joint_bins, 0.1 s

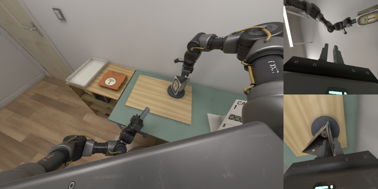R joints 100 41 -125 73 -64 15 64, 588 -441 147, 0 0 -100, 86 -51 0, 22. L joints 30 11 -112 89 68 23 -89, 361 -101 180, 45 -71 55, 72 -8 -69, 18. Torso joints 782. Base. Camera 121 -15 687, 57 -12 -81, -21 -98 0

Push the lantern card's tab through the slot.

132 129 129 130 124 129 128 51 128 128 128 128 128 128 128 41 128 128 128 128
